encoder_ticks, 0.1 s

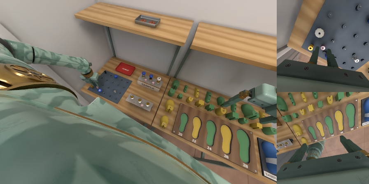R joints 98 55 -93 117 127 -108 96, 405 -242 292, 0 0 -100, 0 -100 0, 110. L joints 28 88 -71 97 94 -51 52, 266 537 43, 1 -1 -100, 44 -90 1, 26. Torso joints 434. Base. Head 32 59. Camera 94 36 630, 43 27 -86, 54 -84 0
3160,2677,986,3377,3495,815,3143,110,2366,3052,1242,3152,3120,1463,2636,26,434,0,0,2048,2417,2722

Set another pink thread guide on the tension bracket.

3160,2676,986,3377,3495,815,3143,110,2365,3046,1241,3149,3112,1462,2646,26,434,0,0,2048,2417,2722
